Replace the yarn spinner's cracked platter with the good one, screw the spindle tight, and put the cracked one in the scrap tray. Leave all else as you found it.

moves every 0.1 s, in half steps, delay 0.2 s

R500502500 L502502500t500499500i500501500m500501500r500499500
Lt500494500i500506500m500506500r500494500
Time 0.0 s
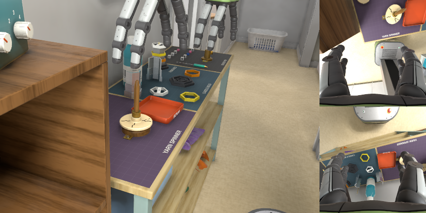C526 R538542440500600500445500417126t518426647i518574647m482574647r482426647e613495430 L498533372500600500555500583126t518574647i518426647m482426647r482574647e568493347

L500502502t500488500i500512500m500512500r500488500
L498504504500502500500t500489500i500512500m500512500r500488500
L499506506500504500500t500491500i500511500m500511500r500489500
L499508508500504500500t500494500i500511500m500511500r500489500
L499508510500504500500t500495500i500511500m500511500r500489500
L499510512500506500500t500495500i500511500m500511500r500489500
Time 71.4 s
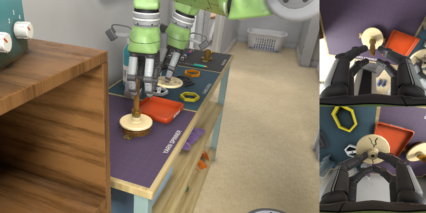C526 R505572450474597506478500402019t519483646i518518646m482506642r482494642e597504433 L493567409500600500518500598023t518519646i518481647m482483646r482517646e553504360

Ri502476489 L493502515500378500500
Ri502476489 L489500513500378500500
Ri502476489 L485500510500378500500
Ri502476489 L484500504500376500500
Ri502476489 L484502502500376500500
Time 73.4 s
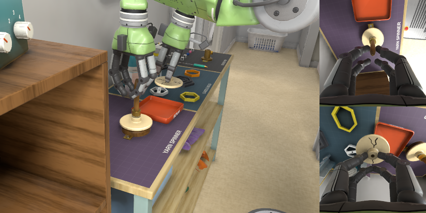C526 R505572450474597506478500402019t519483646i518518646m482506642r482494642e597504433 L487567405500600500588500453011t518513648i518486648m482489647r482512646e549508361

Ri503476489 Lm500504500r500495500
Ri503476489 Lt500493497i500511496m500508496r500492496
Ri503476489 L502502498500498500500t500481491i500528485m500525484r500475485
Ri503476489 Lt500474485i500537476m500534475r500466476
Ri503476489 L500500500500504500500i500537476
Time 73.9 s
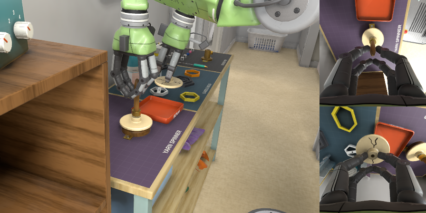C526 R505572450474597506478500402019t519483646i518518646m482506642r482494642e597504433 L487567405500600500590500457009t518512646i518487647m482494646r482506646e549508360

Ri503476489 L496500502500534500500t500472483i500540472m500536472r500464472
Ri503476489 L492500505500568500500t500471482i500542470m500538470r500462470
Ri503476489 L491500509500596500500t500469480i500544467m500540467r500460467
Ri503476489 L491500513500614500500t500468479i500546465m500541465r500459466
Ri503476489 L494498517500622500500
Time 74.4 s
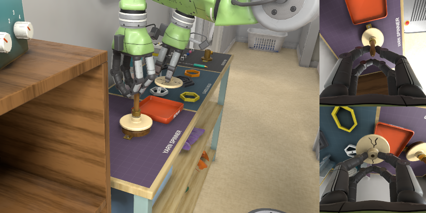C526 R505572450474597506478500402019t519483646i518518646m482506642r482494642e597504433 L486567406500600500572500430006t518510645i518488646m482496645r482505645e548508361

Ri503476489 L498498518502624500500
Ri503476489 L502500518502622500500
Ri503476489 L506498518500622502500
Ri503476489 L510498517500622502500
Ri503476489 L514500515500622500500
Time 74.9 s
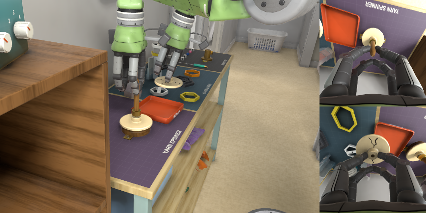C526 R505572450475597506478500402019t519483646i518518646m482506642r482494642e597504433 L484567411500600500469500405006t518510645i518489646m482496645r482505645e546506364

Ri503476489 L517500512500622500500
Ri503476489 L519500508500622500500
Ri503476489 L520500504500624500500
Ri503476489 L522500500500624500500
Ri503476489 L522500496500622500500
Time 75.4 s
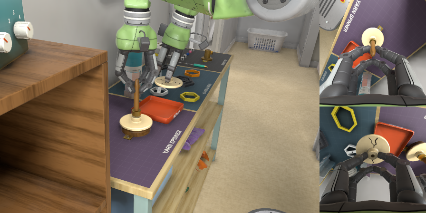C526 R505572450475597506478500402019t519483646i518518646m482506642r482494642e597504433 L487567413500600500403500475006t519511645i518489646m482496645r482505645e547505364

Ri503476489 L519500492500622500500
Ri503476489 L517500488500622500500
Ri503476489 L515500485500622500500
Ri503476489 L510500483500622500500
Ri503476489 L508500481500624500500
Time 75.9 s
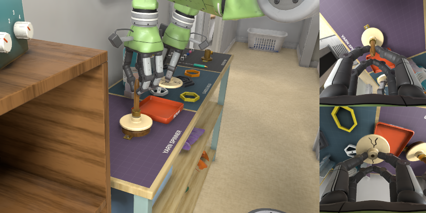C526 R505572450475597506478500402019t519483646i518518646m482506642r482494642e597504433 L492567412500600500435500576006t519511645i518489646m482496645r482505645e551505362

Ri503476489 L504500480500624500500
Ri503476489 L498500480500622500500
Ri503476489 L494500482500622500500
Ri503476489 L492500485500620502500
Ri503476489 L491500489500606502500
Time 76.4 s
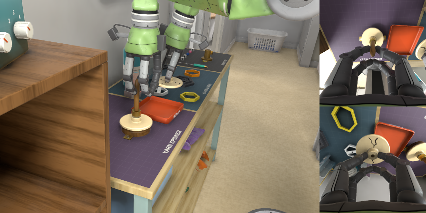C526 R505572450475597506478500402019t519483646i518518646m482506642r482494642e597504433 L492567407500600500551499586006t519511645i518489646m482496645r482505645e553503359

Ri503476489 L491500491500586500500
Rt499516493i503476489 L495500494500552500500
Ri503476489 L500500496500520500500
Ri503476489 L502500498
Ri503476490
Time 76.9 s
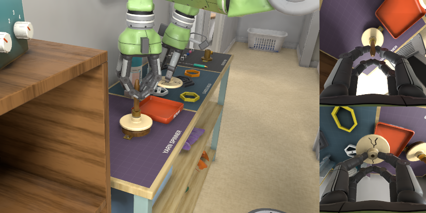C526 R505572450475597506478500402019t518483646i518518646m482506642r482494642e597504433 L490567405500600500596500529006t519510645i518489646m482496645r482505645e552502359

Ri503476490 Lt500475485i500537476m500534476r500467476
Ri503476489 Lt500491496i500514494m500513494r500487494
Ri503476489 L504498498t500501500i500500501m500499500r500500501
Ri503476489 L504500498500498500500t500501500i500499500r500501500
Ri503476490 L504500498500492500500t500502499i500499499m500499499r500501499
Ri503476490 L506500499500466500500t500502499i500499499m500499499r500502499
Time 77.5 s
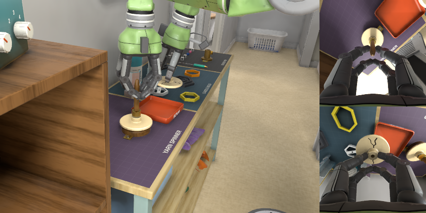C526 R505572450475597506478500402019t518483646i518518646m482506642r482494642e597504433 L490567405500600500596500529010t519512646i518486647m482494646r482506646e552502359

Ri503476489 L510502503500434500500t500505500i500496499m500494500r500506500
Ri503476489 L513502509500404500500t500505501i500496500m500491501r500509501
Ri503476489 L513500513500386500500i500497500m500491501r500508501
Ri503476490 L510500515500380500500t500501501m500494501
Ri503476490 L508502517500378500500r500503501
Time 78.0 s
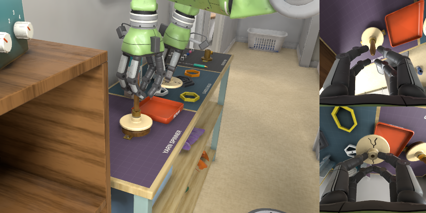C526 R505572450474597506478500402019t518483646i518518646m482506642r482494642e597504433 L492567406500600500567500574020t519518646i518482646m482487646r482514646e553503359

Ri503476489 L504502518500376500500
Ri502476489 L500500518500376500500m500499500r500501500
Ri502476489 L496500517500378500500
Ri502476490 L493500515500378500500
Ri502476490 L489500513500378500500
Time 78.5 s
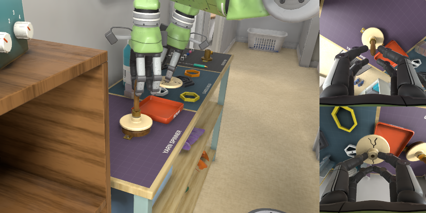C526 R505572450474597506478500402019t518483646i518518646m482506642r482494642e597504433 L493567411500600500463500593021t519518647i518482646m482483646r482518647e552504361

Ri502476489 L487502509500378500500
Ri502476489 L484502506500378500500
Ri502476489 L482500502500376500500
Ri502476490 L482500498500376500500
Ri502476490 L483502494500378500500
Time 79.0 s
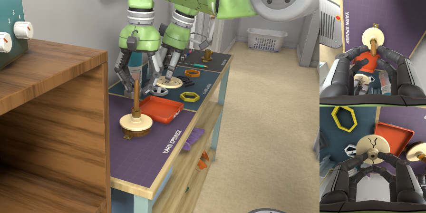C526 R505572450474597506478500402019t518483646i518518646m482506642r482494642e597504433 L490567414500600500402500518021t519518647i518482646m482482646r482518646e548505364

Rt501516493i502476489 L487502489500378500500
Ri502476489 L489500487500378500500
Ri502476489 L492502483500378500500
Ri502476490 L494500482500378500500
Ri502476490 L498500482500376500500
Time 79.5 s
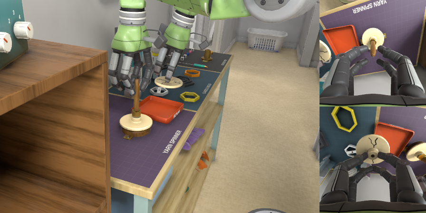C526 R505572450474597506478500402019t519483646i518518646m482506642r482494642e597504433 L485567411500600500450500413021t519518647i518482646m482482646r482518646e546505364

Ri502476489 L502500482500376500500t500497500i500502500m500502500r500498500
Ri502476489 L508502481500378500500t500495500i500504500m500504500r500495500
Ri502476489 L510502483500382500500t500495500
Ri502476489 L513502487500396500500t500495500i500504500m500504500r500495500
Ri502476489 L511502491500416500500t500495500i500504500m500504500r500495500
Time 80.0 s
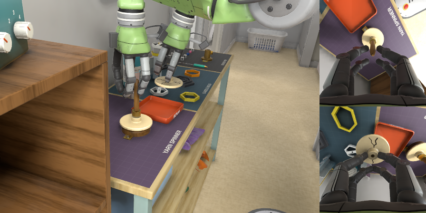C526 R505572450475597506478500402019t519483646i518518646m482506642r482494642e597504433 L485567407500600500557500418015t519515647i518484646m482485646r482515646e547507362

Ri502476489 L508502495500450500500t499500500i500499500m500504500r500495500
Ri502476489 L504500498500480500500i500499500m500504500r500495500
Ri502476489 Lt500500499m500504500r500495500
Ri502476489 L500502500m500504500r500495500
Ri502476489 L500502500500500500500m500505500
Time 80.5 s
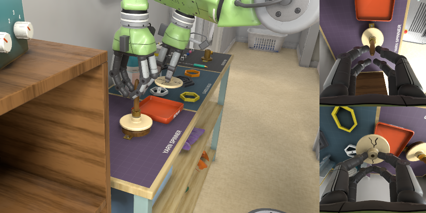C526 R505572450474597506478500402019t519483646i518518646m482506642r482494642e597504433 L487567405500600500590500457013t518513647i518484647m482490646r482508647e550508360

Ri502476489 Lt500494498i500509497m500508497r500492496
Ri502476489 L502500500500498500500t500481490i500528486m500526484r500474483
Ri502476489 L502500500500504500500t500470482i500542472m500540469r500460468
Ri502476489 L498500502500534500500t500467477i500544466m500543463r500457462
Ri502476489 L493500507500568500500t500468478m500542464r500457463
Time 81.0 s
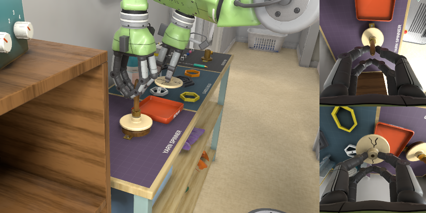C526 R505572450475597506478500402019t519483646i518518646m482506642r482494642e597504433 L487567405500600500590500457008t518511646i518487646m482494646r482504646e549508360

Ri502476489 L491500511500596500500t500468479i500544467m500542465
Ri502476489 L491498515500612500500r500458464
Ri502476489 L494498519502622500500
Ri502476489 L498500520502624500500
Ri502476489 L504500520502622502500
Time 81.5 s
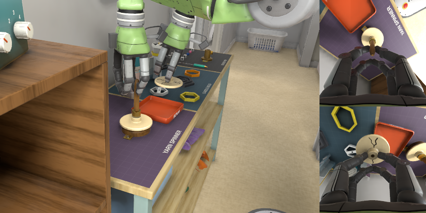C526 R505572450475597506478500402019t519483646i518518646m482506642r482494642e597504433 L484567407500600500536500407006t518510645i518488645m482495645r482503645e547507362

Ri503476489 L508498519500622502500
Ri503476489 L512500517500624500500
Ri503476489 L515500515500624500500
Rt499516493i503476489 L519500512500622500500
Ri503476489 L523500508500622500500
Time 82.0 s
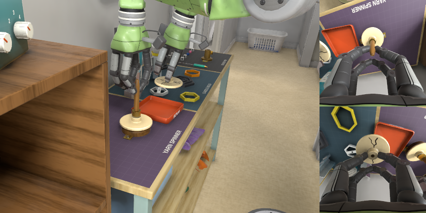C526 R505572450475597506478500402019t519483646i518518646m482506642r482494642e597504433 L485567412500600500431500428006t518510645i518488645m482495645r482503645e546505364

Ri503476489 L522500502500622500500
Ri503476489 L524500498500622500500
Ri503476489 L523500494500622500500
Ri503476489 L521500490500622500500
Ri503476489 L519500486498622500500
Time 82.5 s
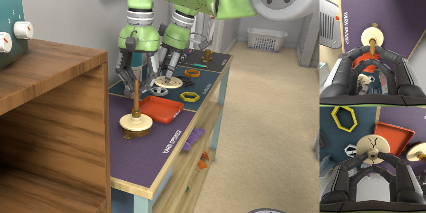C526 R505572450475597506478500402019t518483646i518518646m482506642r482494642e597504433 L490567414500600501405499531006t518510645i518488645m482495645r482503645e549505364

Ri502476489 L516500482498622500500
Ri502476490 L510500481500622500500
Ri502476490 L506500479500622500500
Ri502476489 L502500478500624500500
Ri502476489 L498500478500624500500
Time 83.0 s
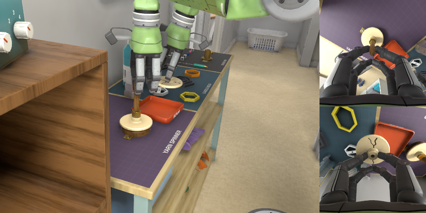C526 R505572450475597506478500402019t518483646i518518646m482506642r482494642e597504433 L493568410500600501486500599006t518510645i518488645m482495645r482503645e552504361

Ri502476489 L492500481500622502500
Ri502476489 L490500483500618502500
Ri502476489 L489500487500606502500
Ri502476489 L489500491500588500500
Ri502476490 L493500495500552500500
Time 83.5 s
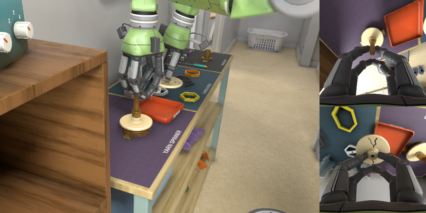C526 R506572450474597506478500402019t518483646i518518646m482506642r482494642e597504433 L492568406500600500576500565006t519510645i518488645m482495645r482503645e553503359

Ri502476490
Ri502476489
Ri502476489
Ri502476489 Lt500475486i500536478m500534476r500466475
Ri502476489 Lt500491496i500514495m500513494r500487494
Ri502476490 L500500500t500501500i500500501m500500501r500500501
Ri502476490 Lt500501500i500499500m500499500r500501500
Ri502476489 L502500500500494500500t500501499i500498499m500499499r500501499
Ri501476489 L506502501500466500500t500501499i500498499m500499499r500501499
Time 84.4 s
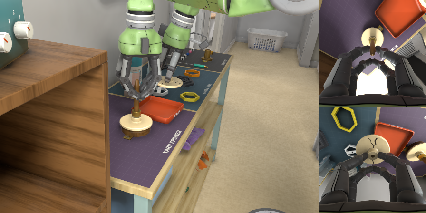C526 R505572450474597506478500402019t518483646i518518646m482506642r482494642e597504433 L490567405500600500596500529009t519512646i518487646m482493646r482505646e552502359

Ri501476489 L511502505500434500500t500504500i500495500m500494500r500506500
Ri501476490 L513500509500406500500t500506500i500495500m500492500r500510500
Ri501476490 L513500511500388500500t500505501i500497501m500492501r500510501
Ri501476489 L512500515500378500500t500501501i500500501
L510502517500378500500
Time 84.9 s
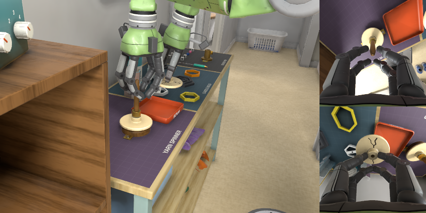C526 R505572450474597506478500402019t518483646i518518646m482506642r482494642e597504433 L492567406500600500575500566019t519517646i518482646m482488646r482511646e553503359

L504502518500378500500r500502500
L498500518500378500500m500499500
L496502517500376500500
L493502515500378500500
L489500513500376500500
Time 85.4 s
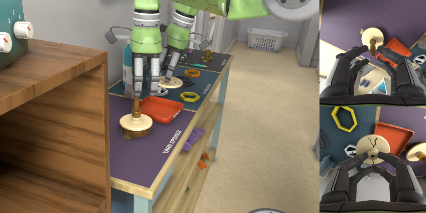C526 R505572450474597506478500402019t518483646i518518646m482506642r482494642e597504433 L493567411500600500473500596020t519518647i518482647m482483647r482518646e552504361

L485500510500378500500
L484502506500378500500
L484502502500378500500
L484500498500378500500
L483500494500378500500
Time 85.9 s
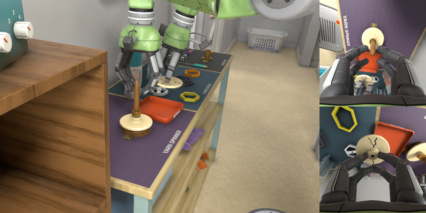C526 R505572450474597506478500402019t518483646i518518646m482506642r482494642e597504433 L489567414500600500402500518020t519518647i518482647m482482647r482518646e548505364

L485500489500376500500
L487500487500376500500
L492502483500376500500
L494500482500378500500
L500502480500378500500
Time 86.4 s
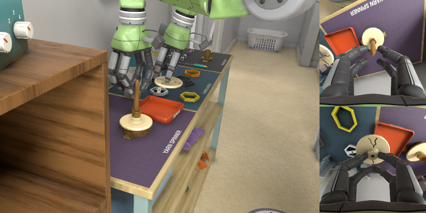C526 R505572450474597506478500402019t518483646i518518646m482506642r482494642e597504433 L485567412501600500441500419020t519518647i518482647m482482647r482518646e546505365

L502500482500378500500t500497500i500503500m500503500r500498500
L508502481500376500500t500495500i500505500m500505500r500496500
L511500485500380500500t500495500i500505500m500505500r500496500
L513502487500396500500t500495500i500506500m500505500r500495500
L511502491500416500500t500499500i500506500m500505500r500495500
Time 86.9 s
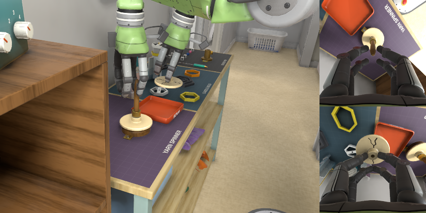C526 R505572450475597506478500402019t518483646i518518646m482506642r482494642e597504433 L485567407500600501548500412015t519515647i518484647m482484647r482517646e547507362

L508502495500450500500i500501499m500505500r500495500
L504502498500482500500m500505500r500495500
L502502498498496500500i500500499m500505500r500495500
Lm500505500r500495500
L502502500500500500500t500493497i500509496m500508496r500492496
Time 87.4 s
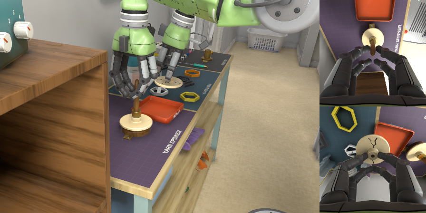C526 R505572450474597506478500402019t518483646i518518646m482506642r482494642e597504433 L487567405500600501590500456012t519513647i518486647m482491647r482510647e550508360

Lt500480490i500528485m500526483r500474484
L502502500500498500500t500469481i500542471m500540468r500461469
L500500500500504500500t500467478i500546465m500543463r500458464
L496500502500534500500
L493500507500568500500i500545466m500542464r500459466
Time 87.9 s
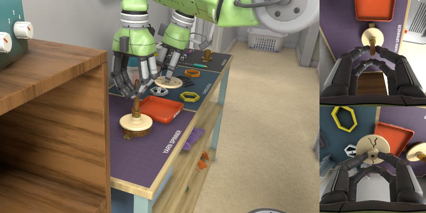C526 R505572450474597506478500402019t518483646i518518646m482506642r482494642e597504433 L487568405500600500590500457008t519511646i518487646m482496645r482506645e549508360

L491498511500596500500
L491498513502612500500
L494500517502622500500
L498500518500622502500
L502498520500622502500
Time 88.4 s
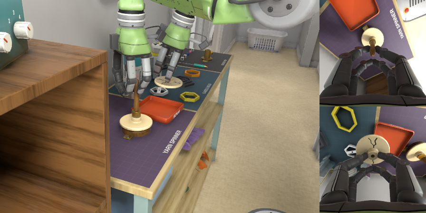C526 R505572450475597506478500402019t518483646i518518646m482506642r482494642e597504433 L485568407500600500546500411006t519510645i518488646m482496645r482505645e547507362

L506500520500624500500
L510500517500624500500
L514500515500622500500
L517500510500622500500
L521500508500622500500
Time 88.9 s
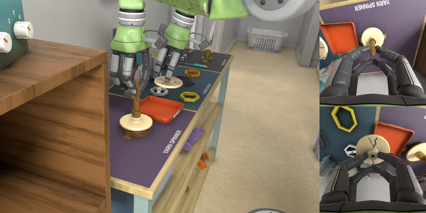C526 R505572450475597506478500402019t518483646i518518646m482506642r482494642e597504433 L485568412500600500440500420006t519510645i518488646m482496645r482505645e546505365

L522500504500622500500
Rt501516493i499476489 L522500500500622500500
Ri499476489 L522500494500622500500
Ri499476489 L519500490500624500500
Ri499476489 L517500486500622500500
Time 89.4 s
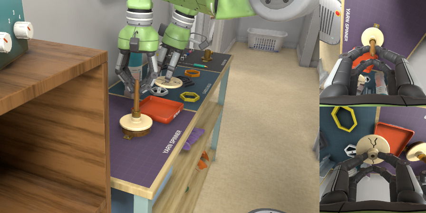C526 R505572450475597506478500402019t518483646i518518646m482506642r482494642e597504433 L489568414500600500402500519006t519510645i518488646m482496645r482505645e548505364

Ri499476489 L515500485500622500500
Ri499476490 L510500483500622500500
Ri499476490 L506500479500622500500
L502500480500622500500
L498500480500622502500
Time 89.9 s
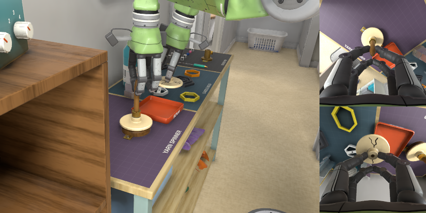C526 R505572450475597506478500402019t519483646i518518646m482506642r482494642e597504433 L493568411500600501475499597006t519510645i518488646m482496645r482505645e552504361

L494500482500624502500
L490500485500620502500
L489500487500606500500
L489500491500586500500
L493500495500552502500
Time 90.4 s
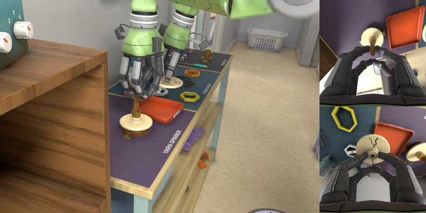C526 R505572450475597506478500402019t519483646i518518646m482506642r482494642e597504433 L492568406500600501569499573006t519510645i518488646m482496645r482505645e553503359

L498500498500520502500
hold
hold
Lt499475485i500537476m500534475r500466476
L502498498500498500500t500491496i500514494m500513493r500487494
